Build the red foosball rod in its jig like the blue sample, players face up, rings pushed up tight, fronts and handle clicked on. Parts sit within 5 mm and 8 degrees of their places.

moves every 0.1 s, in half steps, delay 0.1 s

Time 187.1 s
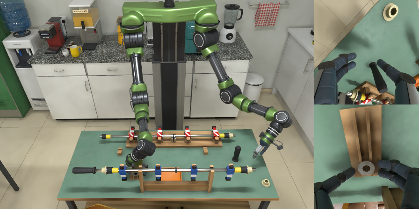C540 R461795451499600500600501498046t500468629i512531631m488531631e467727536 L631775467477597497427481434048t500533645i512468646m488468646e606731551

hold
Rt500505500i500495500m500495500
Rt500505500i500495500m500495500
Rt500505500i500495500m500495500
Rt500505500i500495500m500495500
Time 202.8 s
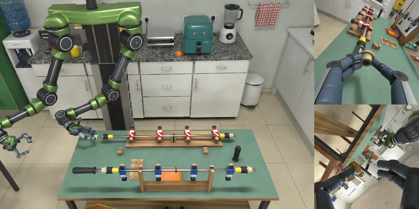C540 R303774488598519490521428566043t500469630i512529631m488529631e312740568 L392778510590543490503472404018t500519645i512483646m488483646e414741577

L510516515t500495499i500503499m500507498
hold
hold
Lt500494498
hold
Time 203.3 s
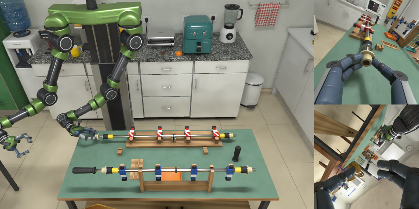C540 R304774487598519490521428566043t500469630i512529631m488529631e312740568 L393782514594533489498474404019t500519645i512483646m488484646e412740578

L501500502502496496500
L503502500500490487500
L509500498500488484500
L517498499500490487500
L523498500
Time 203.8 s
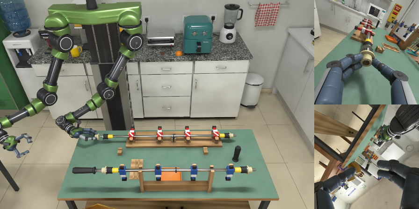C540 R303774488598519490521428566043t500469630i512529631m488529631e312740568 L393782514596527494501474403019t500519645i512483646m488483646e409737575

L527498502
L535498503499500506500
L551496500501502517500
L570496501501504527500
L582494501500504536500
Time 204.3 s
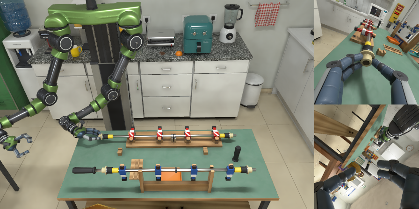C540 R303774488598519490521428566043t500469630i512529631m488529631e312740568 L400782514595531495503475403019t500519645i512483646m488483646e414741577

L591494502499504531500t500493497i500504499m500508497
L595496501499504521500t500491497m500509497
L592498501i500505499
L584498500m500510496
L571498500500500500500
